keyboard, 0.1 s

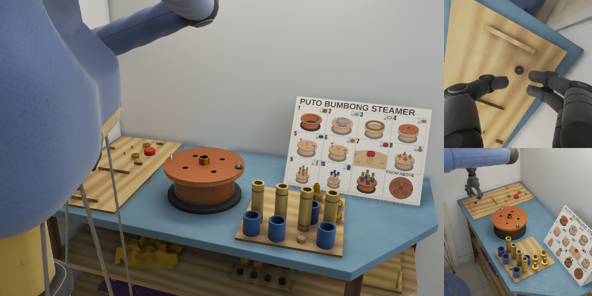R -462 629 1239, 1 100 -1, -100 1 -9, 33, tips 0 -28 159, 15 27 160, -15 27 160. Base. Camera 696, 0 40 92, 100 0 0

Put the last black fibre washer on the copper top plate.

> a1 f5
